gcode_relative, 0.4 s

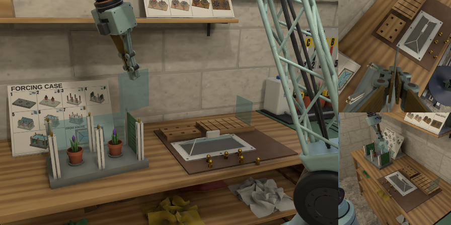R 697 -177 354, -9 -35 -93, -97 25 0, 2. Camera 74 658 550, 47 -83 -32, -87 -49 1

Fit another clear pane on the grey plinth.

G91 G1 X35.8 Y85.7 Z13.2 A0.0 B0.0 C-11.1 S0.0
